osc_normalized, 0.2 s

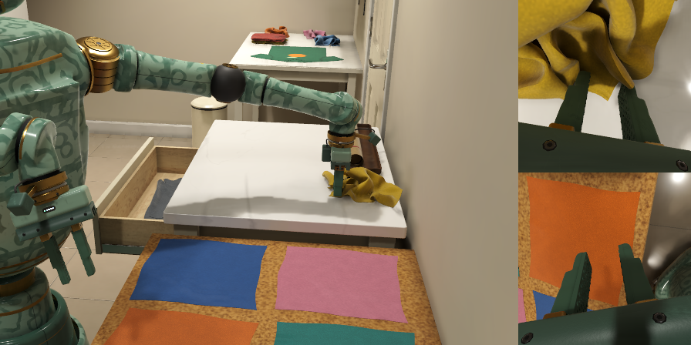R 447 -137 971, 37 1 -93, -65 -71 -27, 28. L 502 631 850, 0 1 -100, 49 -87 -1, 29. Base. Camera 1109 -621 1461, -52 76 -38, 82 57 2

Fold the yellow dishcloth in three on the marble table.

[0.000, 0.000, 0.000, 0.000, 0.000, 0.000, 0.49, -0.010, 0.021, -0.006, 0.000, 0.000, 0.000, 0.43, 0.000, 0.000, 0.000]
